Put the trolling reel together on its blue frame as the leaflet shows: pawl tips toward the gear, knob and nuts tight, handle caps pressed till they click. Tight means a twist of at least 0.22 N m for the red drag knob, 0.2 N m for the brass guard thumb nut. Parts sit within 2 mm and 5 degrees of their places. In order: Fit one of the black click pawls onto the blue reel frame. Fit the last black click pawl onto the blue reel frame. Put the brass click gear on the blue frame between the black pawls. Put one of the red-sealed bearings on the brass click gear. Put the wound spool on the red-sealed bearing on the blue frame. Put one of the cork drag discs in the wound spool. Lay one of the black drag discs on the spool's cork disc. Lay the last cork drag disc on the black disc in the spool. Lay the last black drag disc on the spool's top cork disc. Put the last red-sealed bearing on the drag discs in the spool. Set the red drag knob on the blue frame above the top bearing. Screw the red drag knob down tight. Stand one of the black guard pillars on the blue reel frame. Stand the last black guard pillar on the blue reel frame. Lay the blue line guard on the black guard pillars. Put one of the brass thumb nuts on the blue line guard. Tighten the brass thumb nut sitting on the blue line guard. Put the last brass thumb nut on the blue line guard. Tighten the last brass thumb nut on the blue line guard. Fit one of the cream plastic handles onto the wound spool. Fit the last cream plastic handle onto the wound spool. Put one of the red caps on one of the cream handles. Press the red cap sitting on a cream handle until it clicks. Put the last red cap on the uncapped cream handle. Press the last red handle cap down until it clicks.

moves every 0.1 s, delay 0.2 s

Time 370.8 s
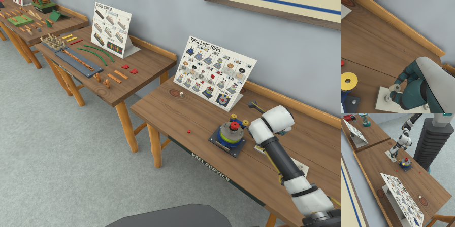C549 R601650351501600500579499561005t515533624i516560625m507545563r490542556l478542551e591618257

R451473498500492500500
R457478499499494500500
R465486499499496500500
R478498499
R490508499
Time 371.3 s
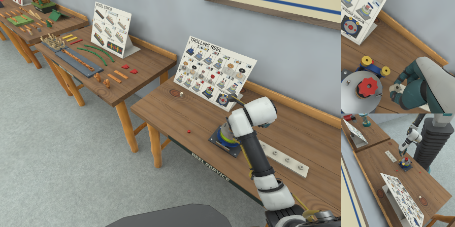C549 R581639350500600500572500569005t515533624i516560625m507545563r490542556l478542551e575626261

R498508499
hold
R499499500
hold
hold
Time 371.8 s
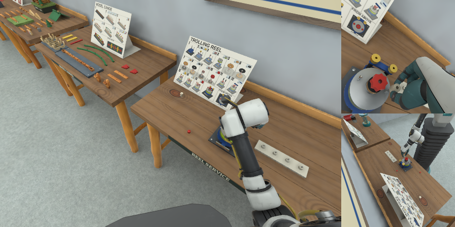C549 R577641350500600500571500570005t515533624i516560625m507545563r490542556l478542551e567629262

hold
hold
R499500499
R499501499501500501500
R498502499
R499501499
